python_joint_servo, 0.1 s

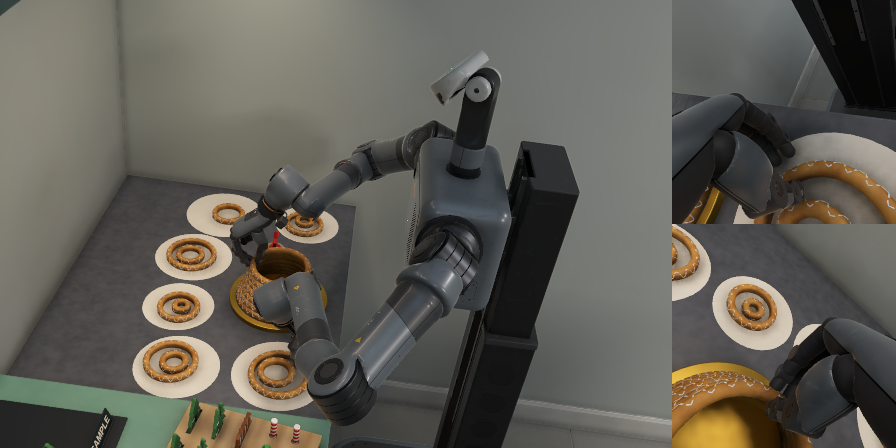R joints 28 50 -49 131 29 -91 68, 473 -115 111, -17 0 -99, 99 0 -17, 6, tips 17 31 123, 24 53 124, 6 52 124, -14 42 56. L joints 39 62 -69 131 85 -64 -62, 315 86 17, 5 6 -100, 64 77 8, 25, tips 17 -25 123, 25 -66 124, 6 -67 124, -13 -40 66. Torso joints 670. Base. Camera 267 1317 1233, 1 -82 -57, -99 -9 11
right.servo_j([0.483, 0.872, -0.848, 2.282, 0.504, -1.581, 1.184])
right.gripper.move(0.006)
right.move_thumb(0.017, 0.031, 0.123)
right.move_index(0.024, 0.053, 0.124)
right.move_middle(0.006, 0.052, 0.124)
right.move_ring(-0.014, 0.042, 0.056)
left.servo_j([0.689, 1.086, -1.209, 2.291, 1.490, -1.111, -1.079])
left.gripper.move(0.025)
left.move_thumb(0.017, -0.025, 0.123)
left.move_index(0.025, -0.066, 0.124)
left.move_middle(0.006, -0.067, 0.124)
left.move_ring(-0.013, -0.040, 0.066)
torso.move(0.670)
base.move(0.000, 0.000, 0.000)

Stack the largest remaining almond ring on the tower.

right.servo_j([0.485, 0.871, -0.847, 2.281, 0.507, -1.582, 1.183])
right.gripper.move(0.000)
right.move_thumb(0.018, 0.045, 0.119)
right.move_index(0.024, 0.047, 0.122)
right.move_middle(0.006, 0.046, 0.121)
right.move_ring(-0.013, 0.043, 0.056)
left.servo_j([0.688, 1.085, -1.213, 2.286, 1.482, -1.109, -1.079])
left.gripper.move(0.024)
left.move_thumb(0.017, -0.024, 0.124)
left.move_index(0.025, -0.064, 0.125)
left.move_middle(0.006, -0.063, 0.125)
